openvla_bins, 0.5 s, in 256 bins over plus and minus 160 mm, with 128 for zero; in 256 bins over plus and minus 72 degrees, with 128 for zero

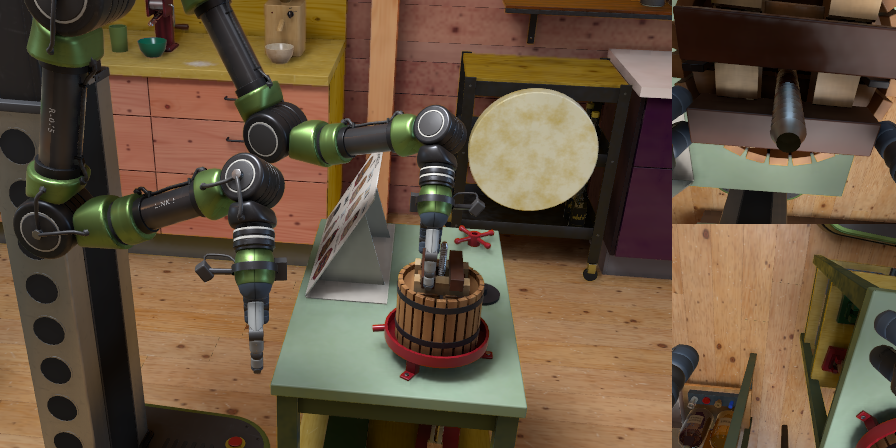R -119 171 1161, -2 90 44, -10 -44 89, 106, tips 0 -62 145, 12 61 146, -12 61 147. L 166 70 1373, -3 89 45, -12 44 -89, 108, tips 0 63 145, 12 -62 147, -12 -62 146. Base. Camera 856, 2 -90 -44

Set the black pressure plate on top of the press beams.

128 128 128 128 128 128 217 128 128 128 128 128 128 128 128 128 133 96 115 128 127 127 240 128 132 128 128 126 128 128 124 128 128 128 128
